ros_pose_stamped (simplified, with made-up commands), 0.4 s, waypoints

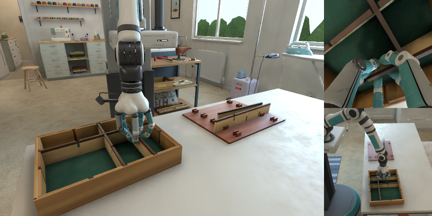R 596 -101 49, 5 -3 -100, -26 96 -4, 26, tips 0 -10 147, 19 -6 146, 15 22 146, -16 22 146, -19 -6 147. Base. Camera 1113 -179 366, -87 29 -39, 32 95 0
pose: {position: {x: 0.5960, y: -0.1012, z: 0.0491}, orientation: {x: -0.133, y: 0.991, z: -0.016, w: 0.023}}
gripper: {position: 0.0260}
thumb: {thumb_x: 0.0000, thumb_y: -0.0096, thumb_z: 0.1469}
index: {index_x: 0.0193, index_y: -0.0064, index_z: 0.1464}
middle: {middle_x: 0.0155, middle_y: 0.0215, middle_z: 0.1463}
ring: {ring_x: -0.0158, ring_y: 0.0217, ring_z: 0.1464}
little: {little_x: -0.0193, little_y: -0.0061, little_z: 0.1465}
base: {forward: 0.0000, left: 0.0000, turn_left: 0.000}

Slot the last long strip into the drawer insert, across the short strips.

pose: {position: {x: 0.5957, y: -0.0984, z: 0.0843}, orientation: {x: -0.128, y: 0.991, z: -0.017, w: 0.023}}
gripper: {position: 0.0257}
thumb: {thumb_x: 0.0000, thumb_y: -0.0095, thumb_z: 0.1469}
index: {index_x: 0.0200, index_y: -0.0063, index_z: 0.1469}
middle: {middle_x: 0.0154, middle_y: 0.0213, middle_z: 0.1463}
ring: {ring_x: -0.0160, ring_y: 0.0221, ring_z: 0.1459}
little: {little_x: -0.0194, little_y: -0.0062, little_z: 0.1465}
